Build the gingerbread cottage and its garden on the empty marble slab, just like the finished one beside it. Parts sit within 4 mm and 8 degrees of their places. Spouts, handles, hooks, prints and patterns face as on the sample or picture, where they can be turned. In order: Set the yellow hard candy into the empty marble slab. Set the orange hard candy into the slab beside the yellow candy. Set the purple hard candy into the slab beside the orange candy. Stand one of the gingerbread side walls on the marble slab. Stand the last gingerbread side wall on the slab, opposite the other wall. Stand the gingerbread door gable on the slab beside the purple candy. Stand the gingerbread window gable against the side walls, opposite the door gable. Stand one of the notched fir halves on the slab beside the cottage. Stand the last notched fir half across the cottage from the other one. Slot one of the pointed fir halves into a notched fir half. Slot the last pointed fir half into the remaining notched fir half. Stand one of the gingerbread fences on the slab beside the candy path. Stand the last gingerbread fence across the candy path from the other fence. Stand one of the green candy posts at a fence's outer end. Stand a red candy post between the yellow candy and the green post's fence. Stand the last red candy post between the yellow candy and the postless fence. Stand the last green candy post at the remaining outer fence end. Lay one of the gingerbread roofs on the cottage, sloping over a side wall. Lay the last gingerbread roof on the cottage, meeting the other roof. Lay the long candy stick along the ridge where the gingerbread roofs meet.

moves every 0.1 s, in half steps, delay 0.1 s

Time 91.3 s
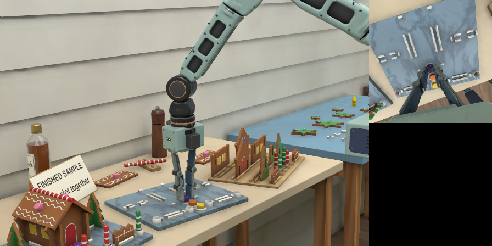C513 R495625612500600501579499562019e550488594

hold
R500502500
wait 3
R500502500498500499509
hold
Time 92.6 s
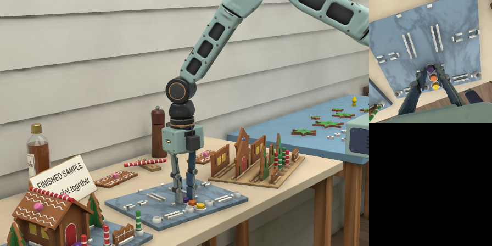C513 R495626612500600500579500562028e549489595

R500482500
R501462503502502501500
R503438508502510501500
R507426516500520500500
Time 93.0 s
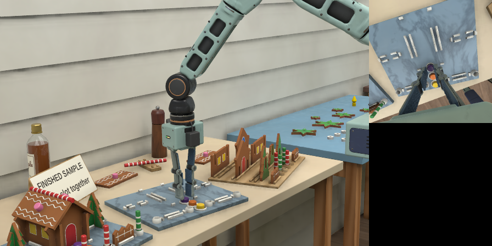C513 R495622612500600501579500561022e551486595

R511424532500530500500
R518434548500534500500
R527450564498536499500
R532462579498536499500
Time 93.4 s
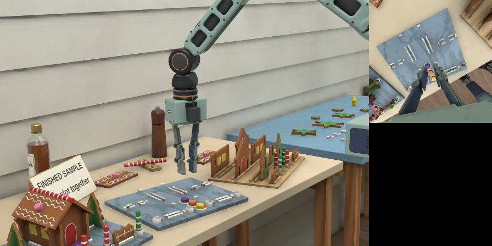C513 R498606619499600501590500544021e558477595

R534476588501536498500
R537484594501534498500
R538488596500534500500
R538488601500534500500
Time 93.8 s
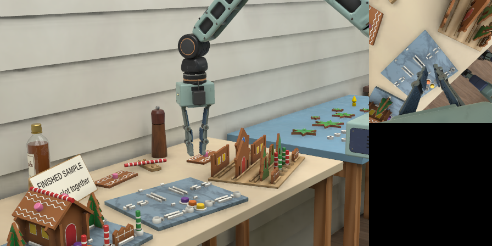C513 R505600637500600500598500519021e562473602

R540488597500534500500
R539488599501534498500
R539488599501534498500
R538490596500534500500
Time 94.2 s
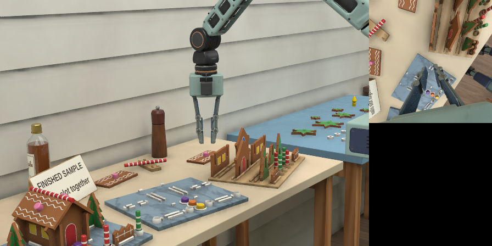C513 R514597659500600500600500493021e564473611

R538494596502534501500
R534500588502534501500
R526520566500530500500
R516536541500524500500
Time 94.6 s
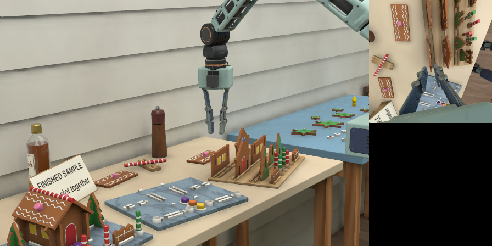C513 R522596679500600500595500467021e565477620

R507534520
R502520507502504501500
R500510500
R501506498
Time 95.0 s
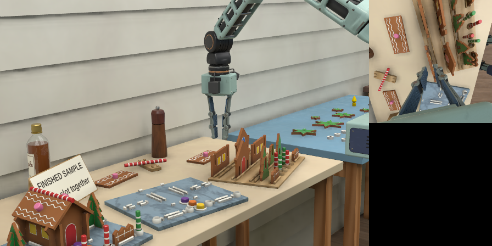C513 R524602685500600500590500457021e564481625

hold
hold
hold
R499512497
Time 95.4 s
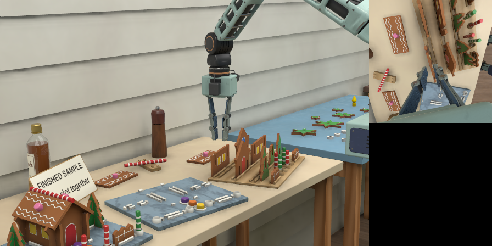C513 R525603685500600500590500457021e563481625

R499526497
R501538498
R500544500
R498544499
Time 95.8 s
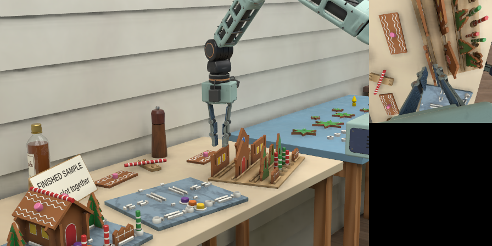C513 R525609684500600500590500457021e562484626

R498538499
R500524500
R502512501
hold
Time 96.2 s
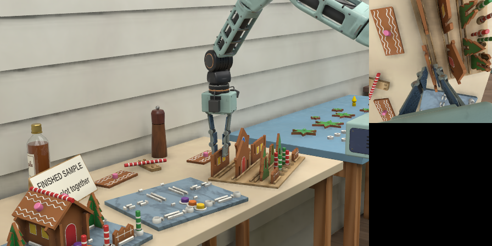C513 R524616684500600500590500457021e560488628

R500502500
hold
hold
R500500500500500500485
hold
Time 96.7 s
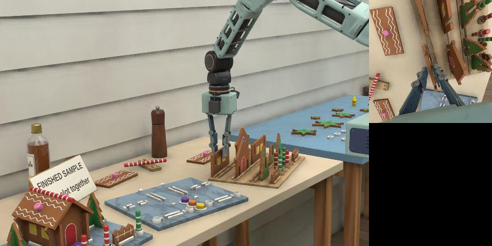C513 R524617684500600500590500457021e560489628

hold
hold
hold
hold
R500480500
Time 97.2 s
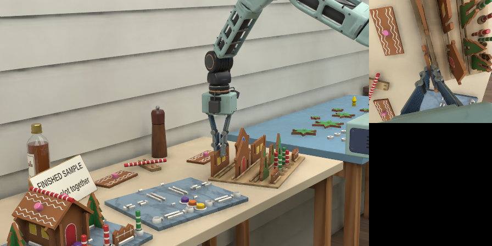C513 R524617684500600500590500457007e560489628

R499460497
R489440485500494500500
R476434467500488500500
R457448445500478500500
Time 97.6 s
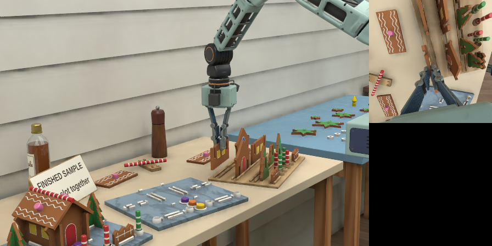C513 R524609683500600500591500459007e562484625

R443468425501468498500
R436480415501464498500e483492449
R434480415500464500500
R434480415500464500500
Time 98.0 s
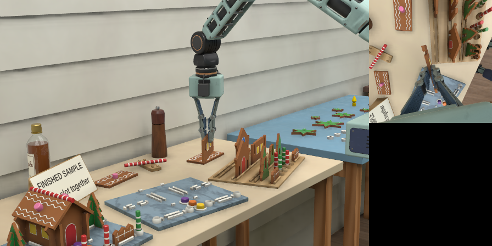C513 R512601668500600501598500479007e561479615

R434480415500464500500
R435482413498464499500
R434482415498464499500
R434482415498464499500
